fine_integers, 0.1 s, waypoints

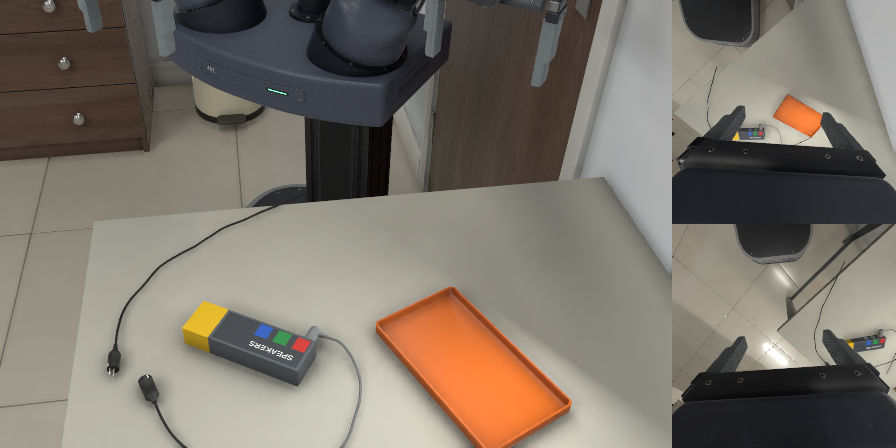R 444 32 254, 0 0 -100, 0 100 0, 110. L 355 464 301, 0 0 -100, 0 100 0, 110. Camera 1062 703 700, -65 -39 -66, -52 86 0
44427,3195,25432,9,-31402,6,11000,35495,46370,30104,-2,-31406,16,11000

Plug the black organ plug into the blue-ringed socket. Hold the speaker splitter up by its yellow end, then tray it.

44419,3190,25406,-5520,-30898,35,7000,37380,44847,28889,-1507,-31355,44,7500
